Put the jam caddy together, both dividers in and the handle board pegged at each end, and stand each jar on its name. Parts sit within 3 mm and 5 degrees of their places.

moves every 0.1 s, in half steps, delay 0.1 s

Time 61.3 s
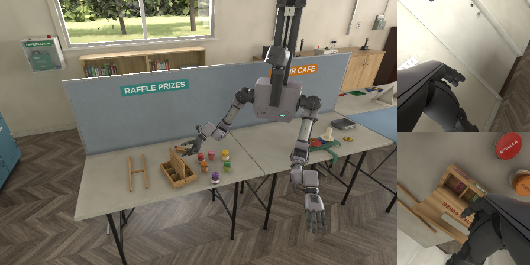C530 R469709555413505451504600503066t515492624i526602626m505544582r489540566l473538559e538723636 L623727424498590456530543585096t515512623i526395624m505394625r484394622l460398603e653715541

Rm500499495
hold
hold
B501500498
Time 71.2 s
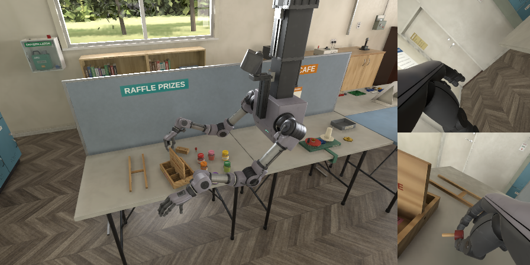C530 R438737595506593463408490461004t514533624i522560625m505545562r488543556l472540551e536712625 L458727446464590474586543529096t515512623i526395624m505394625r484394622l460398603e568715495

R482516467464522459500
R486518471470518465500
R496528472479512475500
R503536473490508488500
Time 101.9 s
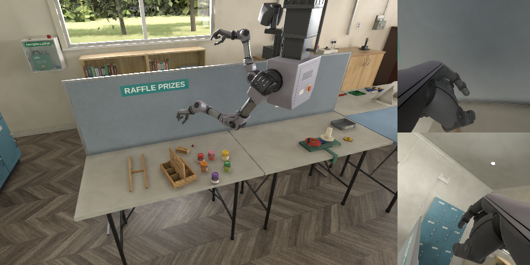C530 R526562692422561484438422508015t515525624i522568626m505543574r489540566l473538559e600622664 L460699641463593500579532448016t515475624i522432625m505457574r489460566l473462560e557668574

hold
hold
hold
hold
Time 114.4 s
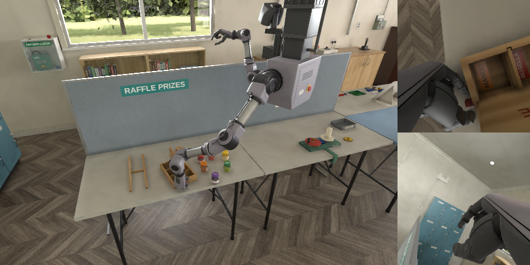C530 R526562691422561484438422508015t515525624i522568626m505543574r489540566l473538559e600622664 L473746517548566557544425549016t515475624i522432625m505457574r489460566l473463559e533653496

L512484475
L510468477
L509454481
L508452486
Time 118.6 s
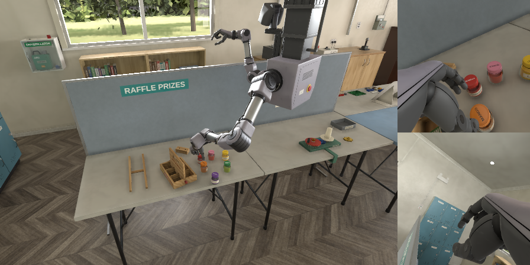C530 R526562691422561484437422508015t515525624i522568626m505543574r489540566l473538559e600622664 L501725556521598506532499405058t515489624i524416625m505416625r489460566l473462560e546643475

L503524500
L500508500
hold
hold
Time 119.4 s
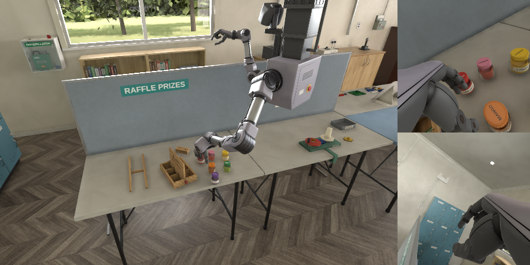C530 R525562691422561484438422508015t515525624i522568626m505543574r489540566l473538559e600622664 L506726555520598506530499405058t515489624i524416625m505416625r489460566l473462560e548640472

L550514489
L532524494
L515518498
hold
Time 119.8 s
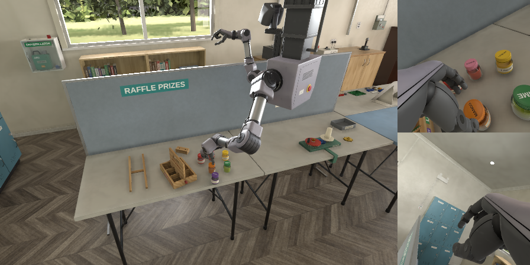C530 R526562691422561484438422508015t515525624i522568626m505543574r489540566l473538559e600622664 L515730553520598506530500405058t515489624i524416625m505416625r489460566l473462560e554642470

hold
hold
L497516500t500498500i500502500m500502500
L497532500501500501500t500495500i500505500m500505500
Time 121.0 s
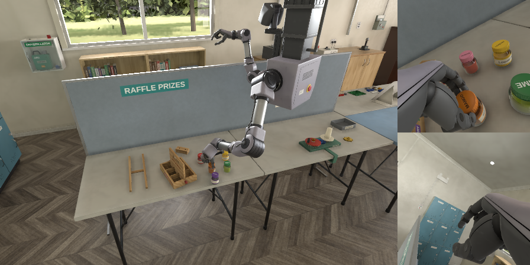C530 R526562691422561484438422508015t515525624i522568626m505543574r489540566l473538559e600622664 L515738553519598506530500405037t515478624i523426625m505426624r489460564l473462557e559650475

L499480501r500500497l500500498
L496458504t501485497i499510498m500509498r500500497l500500498
L487438520500498497500r500499497l500500498
L476428541500496497500
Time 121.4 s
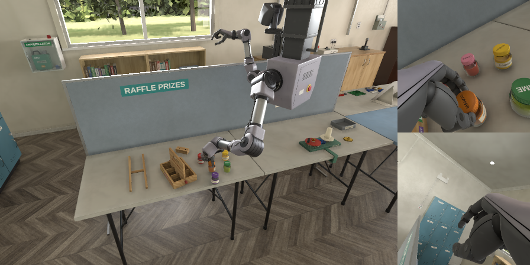C530 R526562691422561484438422508015t515525624i522568626m505543574r489540566l473538559e600622664 L514731553520598506530500405037t515479624i523427625m505427625r489460560l473462554e554644472

L469432561499494499500t502484497r500499497l500499498
L462440571499492499500
L452440579499492499500
L440434580499490499500i499508499r500499499l500499499
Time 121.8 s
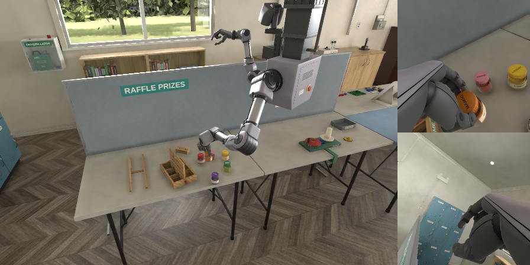C530 R526562691422561484438422508015t515525624i522568626m505543574r489540566l473538559e600622664 L507717567521598506535498406037t515479624i523427625m505427625r488459556l473462552e549649479

L422428570499488499500
L412430549499486499500
L400434523499486499500
L395438502499486499500
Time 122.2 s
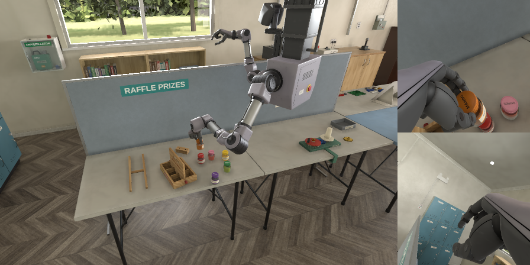C530 R526562691422561484438422508015t515525624i522568626m505543574r489540566l473538559e600622664 L490702580522597507544497410037t515479624i523427625m505427625r488458556l472461551e537653491

L387444481497486500500
L390454467499486501500
L393466451500484500500
L399478435500484500500
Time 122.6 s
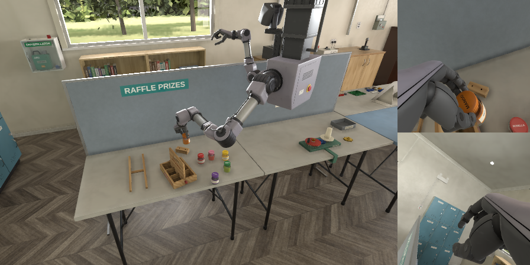C530 R526562691422561484438422508015t515525624i522568626m505543574r489540566l473538559e600622664 L466691576522597508553495415037t515479624i523427626m505427625r488458556l472461551e525643493

L404492418500484503500
L418506409500482503500
L439528398500480503500
L461546394499482504500
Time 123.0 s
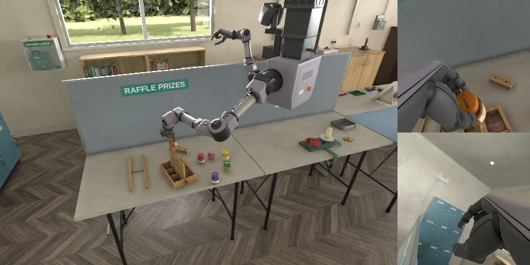C530 R526562691422561484438422508015t515525624i522568626m505543574r489540566l473538559e600622664 L446691558520597511564496423037t515479624i523427625m505427625r488458556l472461551e520633489

L484560393499482504500
L503568399502482504500
L529576410502484504500
L551576427502486504500
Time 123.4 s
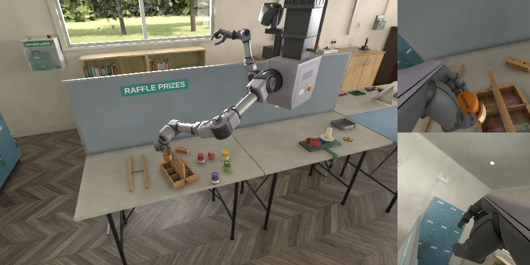C530 R526562691422561484438422508015t515525624i522568626m505543574r489540566l473538559e600622664 L444705535515598515574499432037t515479624i523427626m505427625r488458556l472461551e524626481

L557574452500488503500
L551568474500492503500
L538552497
L526536507
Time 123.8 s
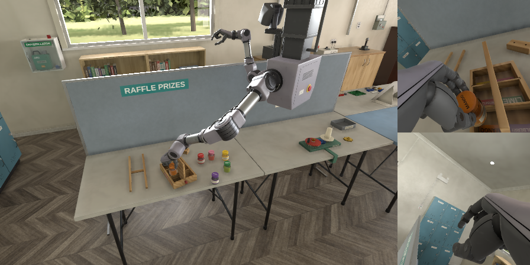C530 R526562691422561484437422508015t515525624i522568626m505543574r489540566l473538559e600622664 L455720526512598516578501438037t515479624i523427626m505427625r488458556l472461551e530629476

L512518508
hold
hold
hold
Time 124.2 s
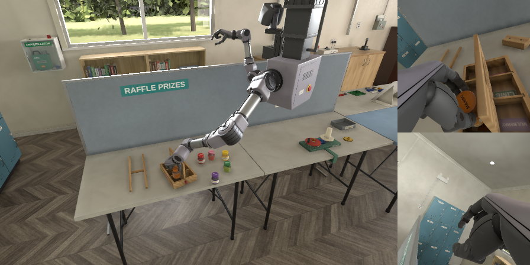C530 R526562691422561484438422508015t515525624i522568626m505543574r489540566l473538559e600622664 L458724527512598516578501438037t515479624i523427626m505427625r488458556l472461551e532632476

L499516499499500499500
L499532499
L500542500
L500542500
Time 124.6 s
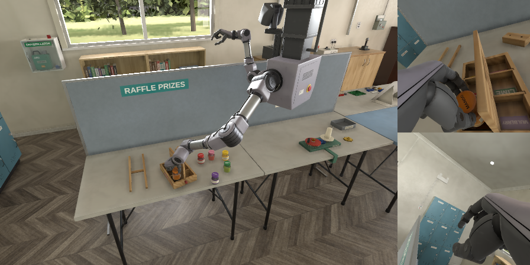C530 R526562691422561484438422508015t515525624i522568626m505543574r489540566l473538559e600622664 L457729527513598516578500438037t515479624i523427626m505427625r488458556l472461551e534639480

L499534501500498500500
L499524501
L499510499500500500500
hold
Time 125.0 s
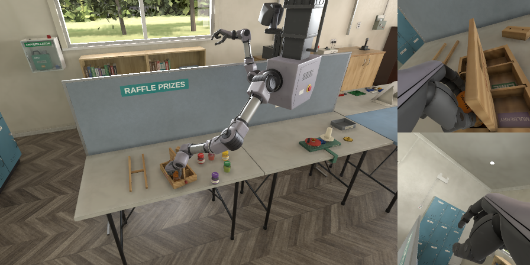C530 R526562691422561484438422508015t515525624i522568626m505543574r489540566l473538559e600622664 L457735527513598516579500438037t515479624i523427625m505428625r488458556l472461551e535645484

hold
hold
L500502500t501492498i500504499m500504499
Lt499500500i500501500m500501500
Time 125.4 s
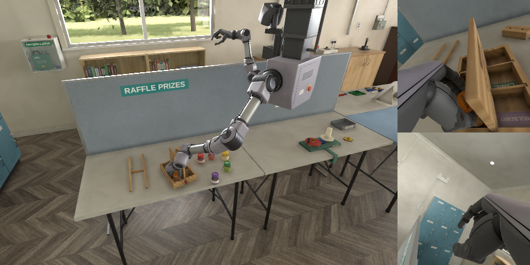C530 R526562691422561484438422508015t515525624i522568626m505543574r489540566l473538559e600622664 L457735527513598516579500438037t516479624i523427625m505428625r488458556l472461551e535645484

L501502499t500501500i500499500m500499500
L501502499
Lt500500499i500499500m500499500
Lt500501500i500499500m500499500
Lt500505500i501495500m500495500
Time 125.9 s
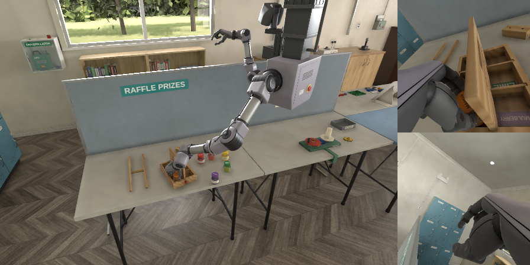C530 R526562691422561484438422508015t515525624i522568626m505543574r489540566l473538559e600622664 L457736527513598516579500438041t516482624i523425626m505426625r488458556l472461551e535645484

Lt500508500i501492500m500491500r500502505l500501504
Li501493500r500503506l500502505
Lt499504500r500502508l500502505
Ll500501504
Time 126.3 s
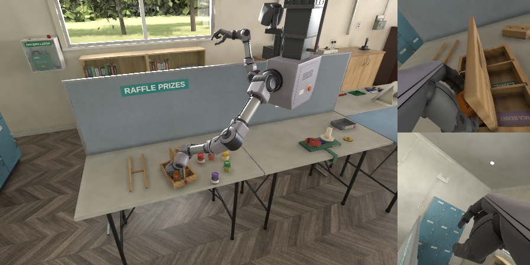C530 R526562691422561484438422508015t515525624i522568626m505543574r489540566l473538559e600622664 L457736527513598516579500438057t515489624i524417626m505417625r489460562l473463556e535645484

Lr500499504l500500503
L500490500
L500474500r500500501
L496456496
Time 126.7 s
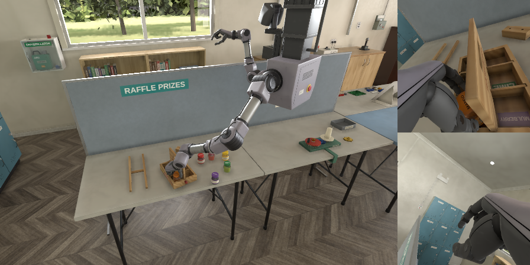C530 R526562691422561484438422508015t515525624i522568626m505543574r489540566l473538559e600622664 L457733527513598516579500438058t515490624i524417626m505417625r489460566l473463559e535642482

L490442493
L481428509501504499500
L473418535501510496500
L467410559500518494500
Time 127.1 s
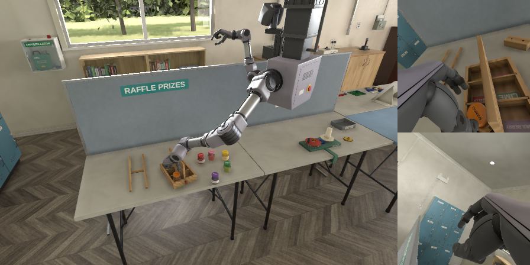C530 R526562691422561484438422508015t515525624i522568626m505543574r489540566l473538559e600622664 L454718530514598516577499436058t515490624i524417626m505417625r489460566l473463559e529629478

L466406575501522493500
L491428587501528493500
L532466595503534494500
L569508590504536496500
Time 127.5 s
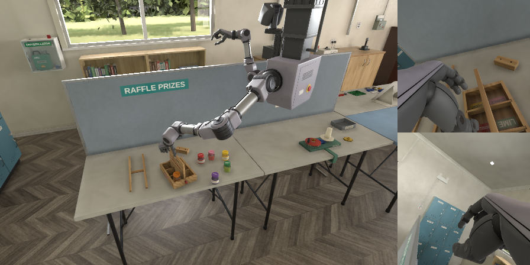C530 R525562691422561484438422508015t515525624i522568626m505543574r489540566l473538559e600622664 L453703548522597512561496421058t515490624i524417626m505417625r489460566l473463559e524630483

L588540573501530499500
L595556562501526501500
L597560559501522501500
L598558562502520504500
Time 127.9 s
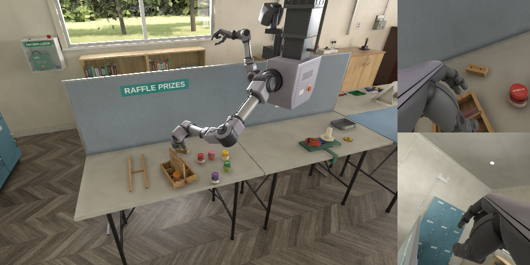C530 R526562691422561484438422508015t515525624i522568626m505543574r489540566l473538559e600622664 L473714562524597508544497410058t515490624i524417626m505417625r489460566l473463559e532645487

L598554565502518504500
L592546565502518504500
L576534565502514504500
L552530550502510504500
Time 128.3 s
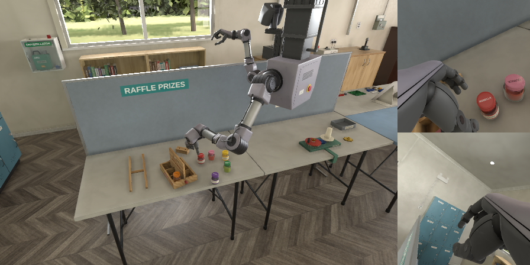C530 R526562691422561484438422508015t515525624i522568626m505543574r489540566l473538559e600622664 L493724576521598507532499405058t515490624i524417626m505417625r489460566l473463559e547661495

L527536527
L509530508
L501514501
hold
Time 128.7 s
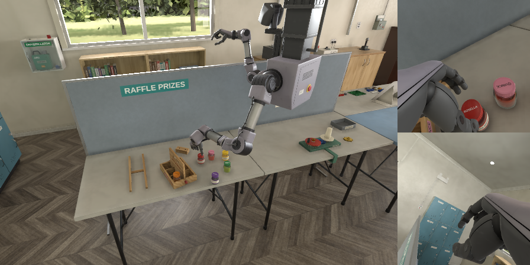C530 R526562691422561484438422508015t515525624i522568626m505543574r489540566l473538559e600622664 L497729580520598507530500405058t515490624i524417626m505417625r489460566l473463559e552667501

L499500499
L499500499
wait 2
L499500499
hold
L499500499
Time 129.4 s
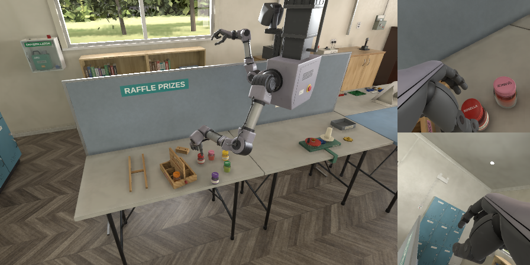C530 R526562691422561484438422508015t515525624i522568626m505543574r489540566l473538559e600622664 L496730580520598507530500405058t515490624i524417626m505417625r489460566l473463559e552667501

hold
hold
L501518501499500501500t500498500i500502500m500501500
L503534503t500494500i500505500m500505500
L503538503t500491500i499508500m500508500
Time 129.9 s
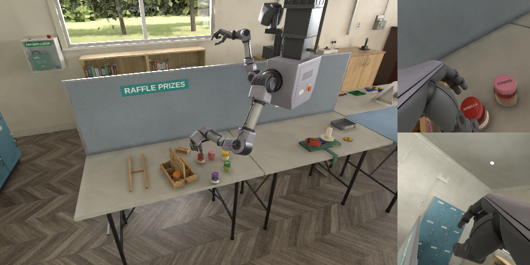C530 R526562691422561484438422508015t515525624i522568626m505543574r489540566l473538559e600622664 L496733580520598506530500405054t515488624i524419626m505418625r489460566l473463559e553668503

L500532500t500489500i499510500m500510500
L500518500t500499500i500501500m500501500
Lt501496500i500501500m500500499r500500499l500500499
Lt501490498i500503499m500502499r500500497l500500498
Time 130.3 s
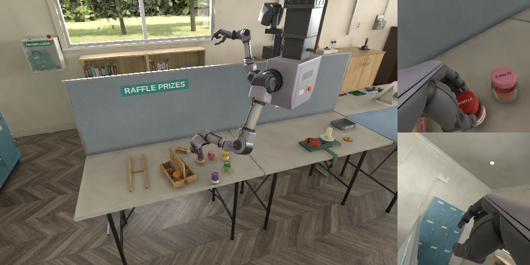C530 R526562691422561484438422508015t515525624i522568626m505543574r489540566l473538559e600622664 L496738580520598506530500405042t515482624i523425626m505424625r489460566l473463559e554669505

Lt501485497i500507499m500506499l500500497
L500500500r500500497
L500496500t501485497i499510498m500509498r500500497l500500498
L499480499l500500498
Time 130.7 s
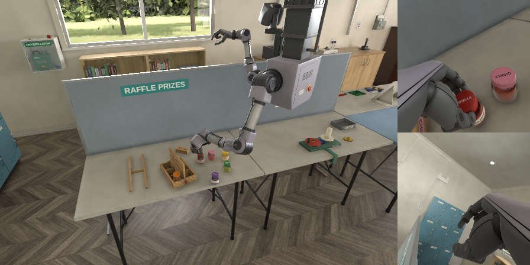C530 R526562691422561484438422508015t515525624i522568626m505543574r489540566l473538559e600622664 L497737580520598506530500405037t515478624i523426625m505426625r489460562l473463556e554669505

L494460500i499510498r500500497l500500498
L480438501t502484497l500499498
L465424500499498499500r500499497l500499498
L443426500499494499500
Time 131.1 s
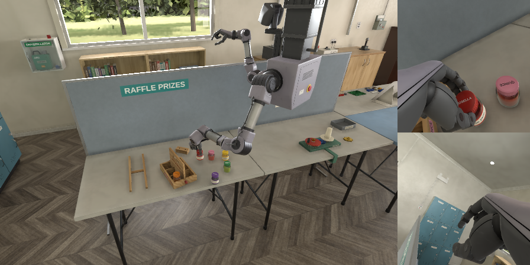C530 R526562691422561484438422508015t515525624i522568626m505543574r489540566l473538559e600622664 L493725580520598506531499405037t515479624i523427625m505427625r489460558l473462553e548665500

L431434499500494497500r500499498l500499498
L421430498500492497500
L412426493497490497500
L410424480499490499500r500498499l500499499
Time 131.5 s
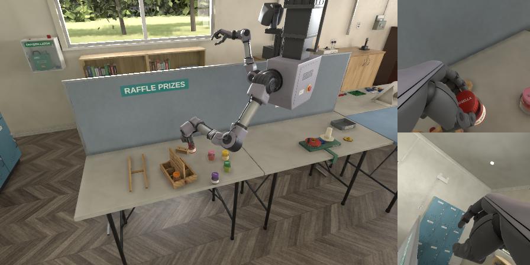C530 R526562691422561484438422508015t515525624i522568626m505543574r489540566l473538559e600622664 L476710579521597506537498407037t515479624i523427625m505427625r488459557l472461551e534657501

L411426467499488499500
L413430450497486500500
L417438440499484501500
L424458423500482500500
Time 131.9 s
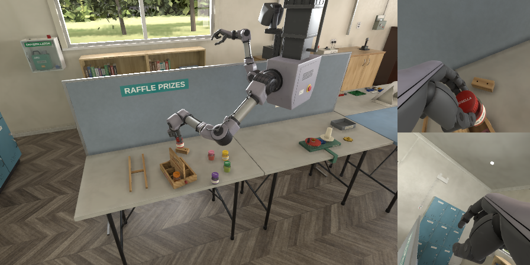C530 R526562691422561484438422508015t515525624i522568626m505543574r489540566l473538559e600622664 L457695570521598507546497411037t515479624i523427625m505427625r488457556l472460551e523644497

L432484408500478500500
L448522406500476503500
L466556412500478506500
L485586427502480504500
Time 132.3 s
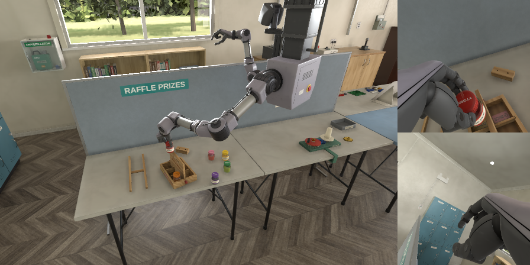C530 R526562691422561484438422508015t515525624i522568626m505543574r489540566l473538559e600622664 L445698550518598511560498420037t515479624i523427625m505427625r488457556l472460551e521635490

L498600446502482504500
L510596468500486503500
L518580486500490503500
L520560499
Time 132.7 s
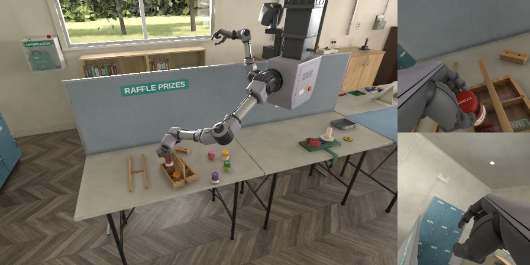C530 R526562691422561484438422508015t515525624i522568626m505543574r489540566l473538559e600622664 L446718542515598514569500427037t515479624i523427625m505427625r488457556l472460551e526643492

L520540508499498501500
L512518505
L503504503
hold
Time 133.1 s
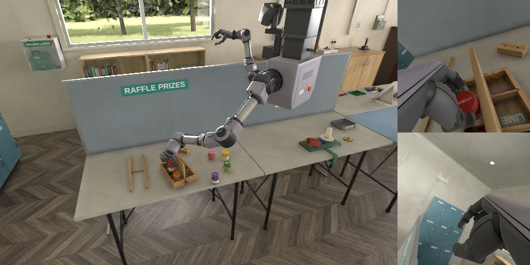C530 R526562691422561484438422508015t515525624i522568626m505543574r489540566l473538559e600622664 L449724543514598514569500428037t515479624i523427625m505427625r488457556l472460551e528647493

hold
hold
hold
L503516500
L503532500
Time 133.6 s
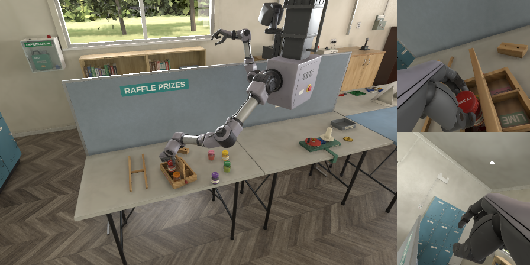C530 R526562691422561484438422508015t515525624i522568626m505543574r489540566l473538559e600622664 L448724543514598514569500428037t515479624i523427625m505427625r488457556l472460551e529648494

L501542499
L499544499
L500536500
L500526500
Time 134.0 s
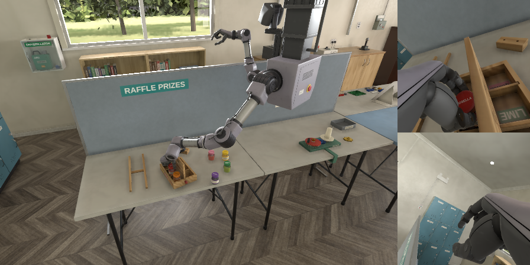C530 R526562691422561484438422508015t515525624i522568626m505543574r489540566l473538559e600622664 L449734543514598514569500428037t515479624i523427625m505427625r488457556l472460551e529652501

L499512499500500500500
hold
hold
hold
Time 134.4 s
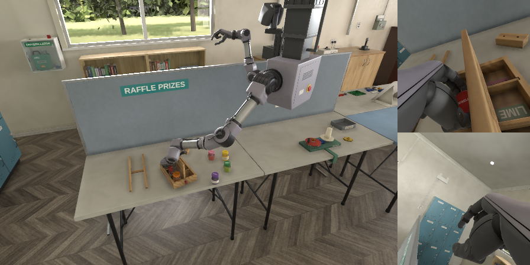C530 R526562691422561484438422508015t515525624i522568626m505543574r489540566l473538559e600622664 L449736543514598514569500428037t515479624i523427625m505427624r488457556l472460551e528653503

L500502500t501488498i500506499m500506499
Lt500496500i500502500m500502500
Lt500501500i500499500m500499500
hold
Li500499500m500499500
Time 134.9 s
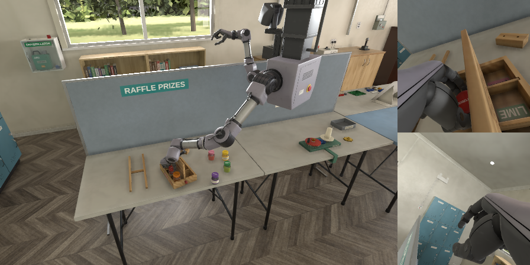C530 R526562691422561484438422508015t515525624i522568626m505543574r489540566l473538559e600622664 L449736543514598514569500428040t516481624i523425625m505426625r488457556l472460551e528653503

Lt500501500i500499500m500499500
Lt500503500i500497500m500497500
Lt500508500i501493500m500493500r500501503l500501502
Lt500508500i501493500m500492500r500502506l501502505
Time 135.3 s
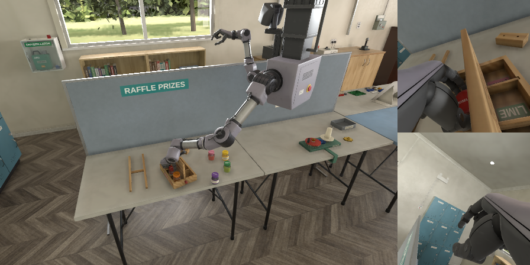C530 R526562691422561484438422508015t515525624i522568626m505543574r489540566l473538559e600622664 L449736543514598514569500428047t515484624i523422625m505422625r488457556l472460551e528653503

Lr500503507l501502506
Lr500502506l500501505
Lm500499501r500501504l500500504
L500498500
